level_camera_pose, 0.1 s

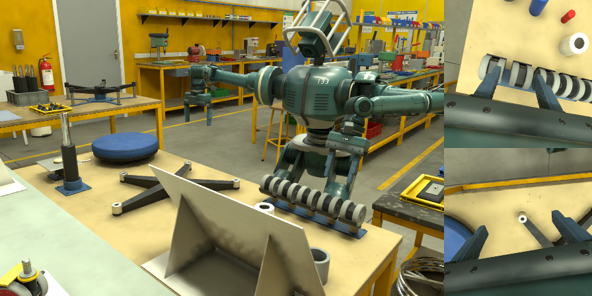R -101 347 1482, 0 100 0, 81 0 -58, 110. L 342 381 945, -27 92 -29, -75 -1 66, 58. Base. Camera 556, 0 30 95, 100 -1 0
R475587620500600500581500442110 L586595486473592471425499566058 B500500500

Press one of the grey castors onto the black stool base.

L593601479469589466426500568058
